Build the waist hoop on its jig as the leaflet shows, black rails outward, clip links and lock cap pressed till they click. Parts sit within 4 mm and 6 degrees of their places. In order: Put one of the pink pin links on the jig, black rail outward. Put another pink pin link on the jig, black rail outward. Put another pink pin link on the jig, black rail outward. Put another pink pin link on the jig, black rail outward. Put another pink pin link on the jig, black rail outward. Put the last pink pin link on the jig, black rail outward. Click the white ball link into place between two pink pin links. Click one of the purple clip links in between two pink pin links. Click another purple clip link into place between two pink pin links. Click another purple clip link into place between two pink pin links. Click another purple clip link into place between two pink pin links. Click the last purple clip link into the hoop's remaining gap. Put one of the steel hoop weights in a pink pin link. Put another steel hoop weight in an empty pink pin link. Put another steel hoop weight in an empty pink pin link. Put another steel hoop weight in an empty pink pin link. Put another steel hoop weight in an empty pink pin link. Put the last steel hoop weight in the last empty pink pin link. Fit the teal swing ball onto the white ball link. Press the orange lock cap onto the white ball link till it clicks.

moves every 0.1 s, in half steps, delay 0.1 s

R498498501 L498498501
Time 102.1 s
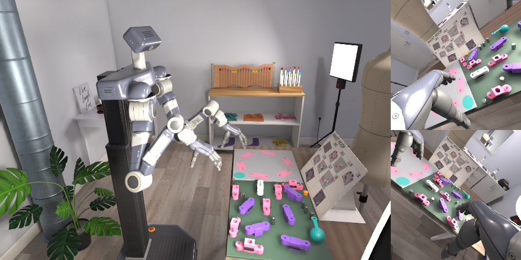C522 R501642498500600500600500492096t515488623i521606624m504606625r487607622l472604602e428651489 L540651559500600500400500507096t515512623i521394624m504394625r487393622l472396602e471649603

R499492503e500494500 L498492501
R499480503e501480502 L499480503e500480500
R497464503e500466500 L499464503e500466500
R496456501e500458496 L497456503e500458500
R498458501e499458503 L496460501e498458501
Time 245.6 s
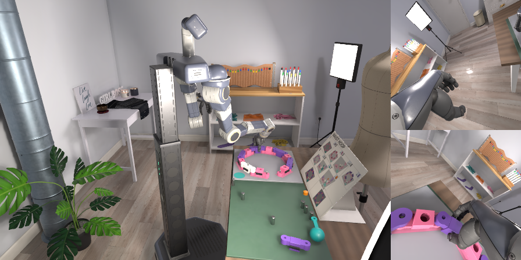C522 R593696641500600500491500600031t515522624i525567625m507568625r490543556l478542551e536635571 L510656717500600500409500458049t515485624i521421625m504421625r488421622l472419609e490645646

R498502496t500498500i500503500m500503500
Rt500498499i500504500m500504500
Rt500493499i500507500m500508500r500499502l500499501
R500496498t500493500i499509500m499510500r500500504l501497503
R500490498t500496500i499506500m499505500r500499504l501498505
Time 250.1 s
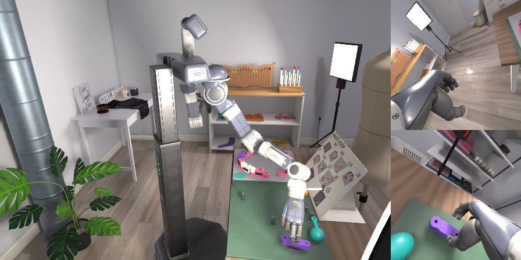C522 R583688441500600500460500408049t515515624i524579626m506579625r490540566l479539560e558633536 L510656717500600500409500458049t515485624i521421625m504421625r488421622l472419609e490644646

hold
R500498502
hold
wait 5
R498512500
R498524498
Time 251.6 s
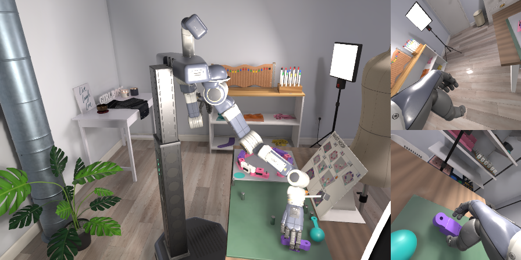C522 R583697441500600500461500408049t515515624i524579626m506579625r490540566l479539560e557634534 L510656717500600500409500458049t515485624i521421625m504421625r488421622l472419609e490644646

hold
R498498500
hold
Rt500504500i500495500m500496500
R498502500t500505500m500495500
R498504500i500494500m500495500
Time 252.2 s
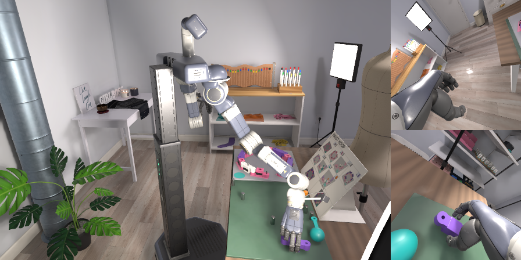C522 R583699441500600500461500408047t515516624i524578626m506578625r490540566l479539560e556634534 L510656717500600500409500458049t515485624i521421625m504421625r488421622l472419609e490644646

Rt500504500i500494500m500495500
Ri500494500m500495500
Rt499503500i500494500m500495500
Rt500499500i500499499m500495500
Rt500505499i499496499m500498499
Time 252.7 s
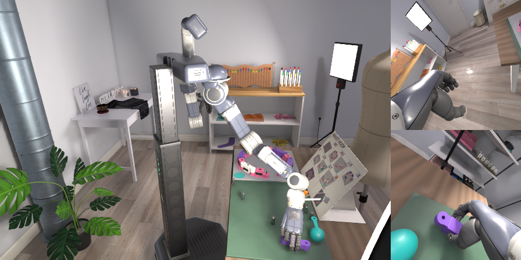C522 R583699441500600500461500408035t515520624i524569626m506570625r490540566l479539560e556634533 L510656717500600500409500458049t515485624i521421625m504421625r488421622l472419609e490644646

Rt501517497i499492498m500495498r500500498l500500498
Rt502527493i498488497m499491496r500500497
R498500500t503528492i498487496m499489496l501500497
Ri498485496m499487496r500500497
Rt503527492r500500497l501500497
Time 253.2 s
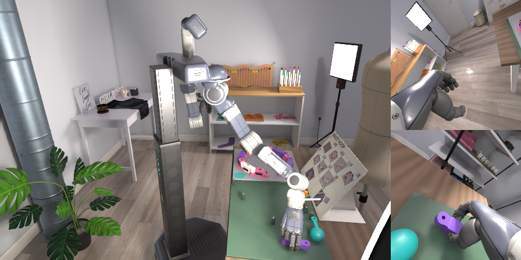C522 R583699441500600500461500408031t515522624i523569625m506569625r490540563l479539557e556634533 L510656717500600500409500458049t515485624i521421625m504421625r488421622l472419609e490644646

R498496500r500500497
R498476500r500500497l500500498
R498450502r500500497l500500498
R500418506
R501404520r499501498l500501498
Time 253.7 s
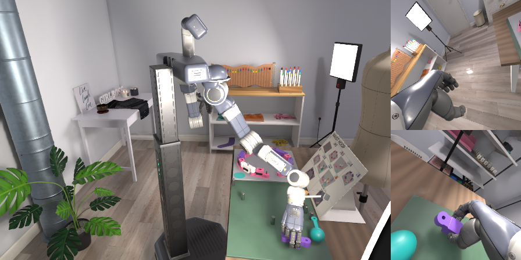C522 R583694441500600500461500408031t515522624i524568625m506569625r491540559l479539554e557634535 L510656717500600500409500458049t515485624i521421625m504421625r488421622l472419609e490644646

R506426563500494500500e484508555
R511460607500488500500e451524575
R514484629500486500500r500501499l500501499
R513494635500486500500
R512500633502484500500
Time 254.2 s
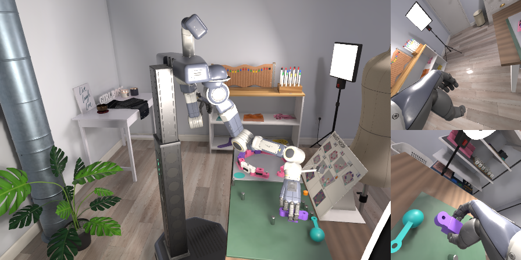C522 R586678461500600499467499406031t515522624i524568625m506569625r490541557l479541552e547638549 L510656717500600500409500458049t515485624i521421625m504421625r488421622l472419609e490644646

R514502633502484500500m500488495r500502499l500501499
R514502633502486500500
R514502633502486502500
R514502633502486502500
R516500633502486500500
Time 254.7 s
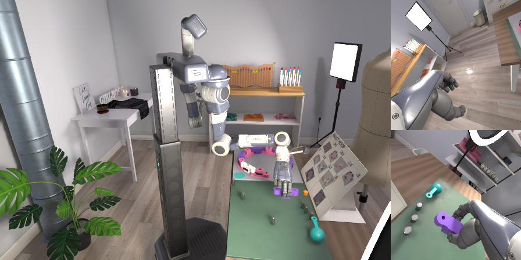C522 R590678497500600499481499402031t515522624i524568625m506568625r490543556l478542550e523644552 L510656717500600500409500458049t515485624i521421625m504421625r488421622l472419609e490644646

R515500635502486500500e487498513
R513502635502484502500e498494528
R513502635502484502500
R514500631502486500500
R516500631502486500500
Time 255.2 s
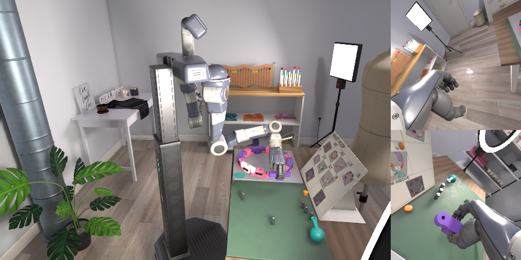C522 R594678534500600499495499400031t515522624i524568625m506568625r490543556l478542550e519644555 L510656717500600500409500458049t515485624i521421625m504421625r488421622l472419609e490644645

R514504627502486500500
R511526603502488500500
R507548573500492500500
R504552536
R499542510502498500500
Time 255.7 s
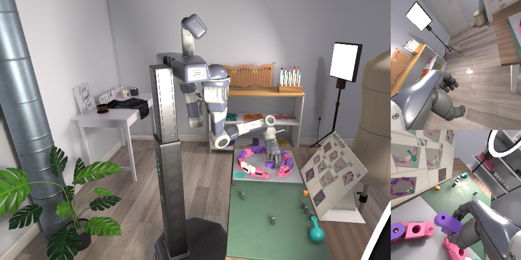C522 R598684565500600499506499400031t515522624i524568625m506568625r490543556l478542550e522640567 L510656717500600500409500458049t515485624i521421625m504421625r488421622l472419609e490644645

R498524498
hold
hold
hold
hold
hold
